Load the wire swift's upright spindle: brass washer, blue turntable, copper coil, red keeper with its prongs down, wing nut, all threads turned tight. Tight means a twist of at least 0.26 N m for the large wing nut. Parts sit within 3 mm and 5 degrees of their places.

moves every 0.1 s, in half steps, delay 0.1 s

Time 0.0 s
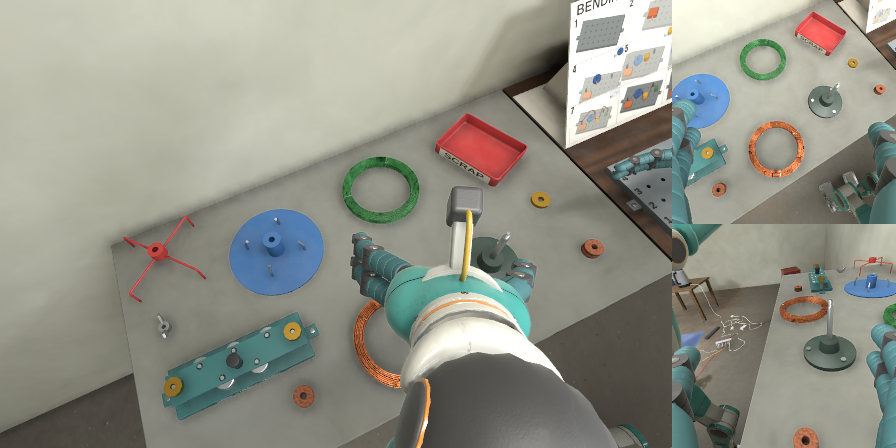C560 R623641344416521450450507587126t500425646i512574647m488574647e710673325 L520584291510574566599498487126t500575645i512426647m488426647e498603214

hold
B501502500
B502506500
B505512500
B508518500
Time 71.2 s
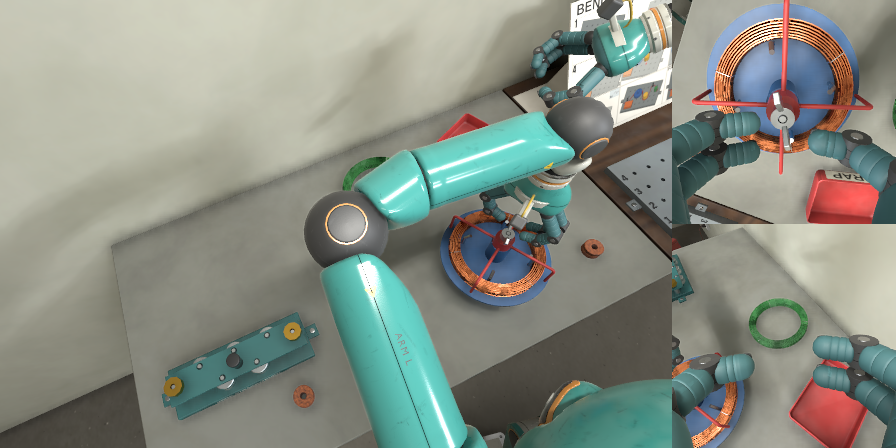C560 R574616385418557506507500600040t500471630i512527631m488528630e675615341 L565649336501600500420501560032t500525630i512476631m488476631e497597306

L500508500500484500500t500497499i500503499m500504499
L500512500500474500500t500499499i500501499m500502499
L500516500500466500500t500496499i500503499m500503499
L500528500500472500500t500501501i500499501m500500501
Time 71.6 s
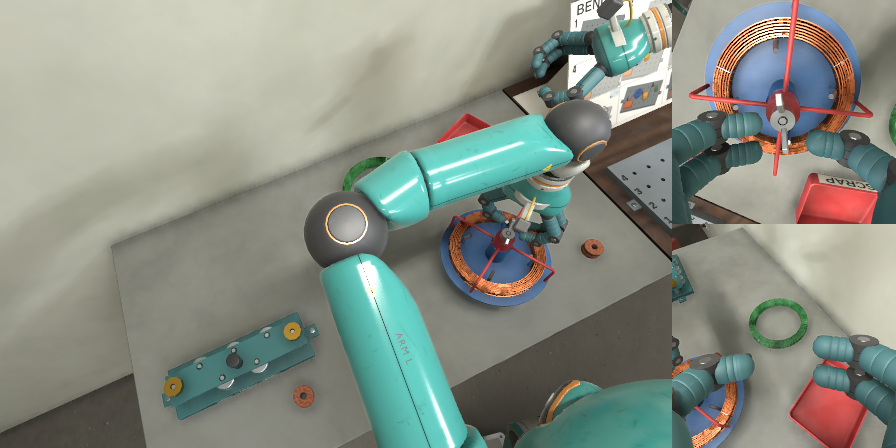C560 R574616385418557506507500600040t500471630i512527631m488528630e675615341 L565650337501600500414501550028t500524629i512478630m488478630e497597306

L500536500500486500500t500499500i500501500m500502500
L500534498t500501501i500499501m500499501
L500524498t500497500i500504500m500504500
L500514500t500495500m500505500
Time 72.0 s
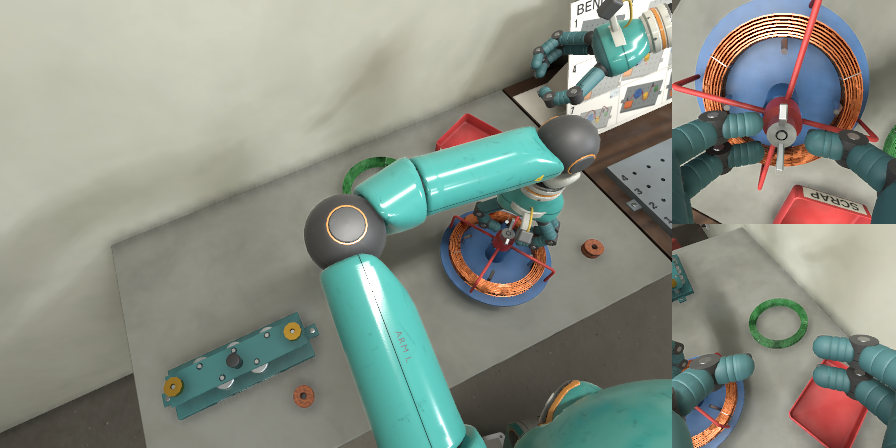C560 R574616385418557506507500600040t500471630i512527631m488528630e675615341 L565657337501600500408501538027t500523629i512478630m488479630e497600306

Lt500495500i500505500
L500502500i500505500m500505500
Lt500498500i500505500m500505500
Lt500497500i500505500m500505500
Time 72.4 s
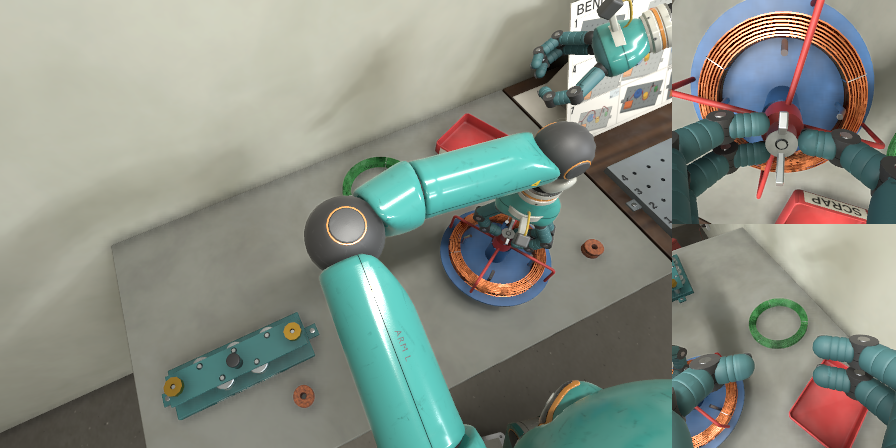C560 R574616385418557506507500600040t500471630i512527631m488528630e675615341 L565659336501600500408501539017t500518629i512483630m488484630e497601307

L500500500500506500500t500502500i500505500m500499500
L500500500500544500500i500505500
L500500502500584500500t500497498i500502499m500504498
L500502502500604500500t500489495i500506496m500510496
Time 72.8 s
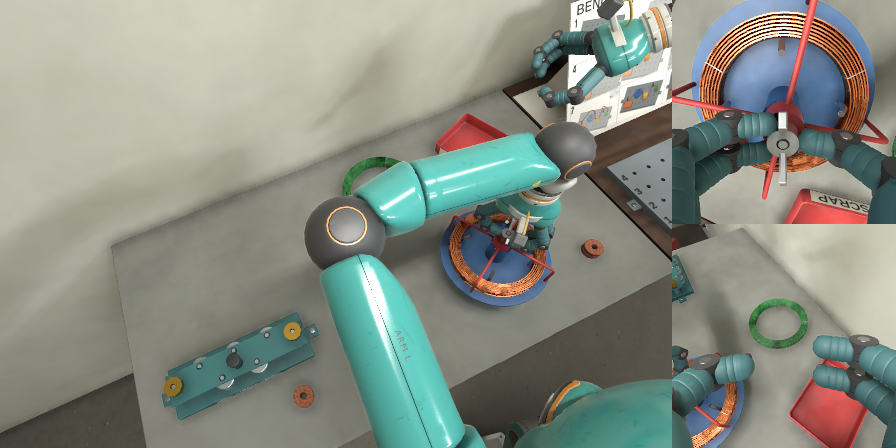C560 R574616385418557506507500600040t500471630i512527631m488528630e675615341 L565659336501600500414501550016t500519629i512488631m488485631e497601307

L500502502500606500500t500485492i500510493m500513494
L500500500498606500500t500489494i500509494m500510495
L500500500498608500500t500488493i500510494m500511494
L500500500500608500500
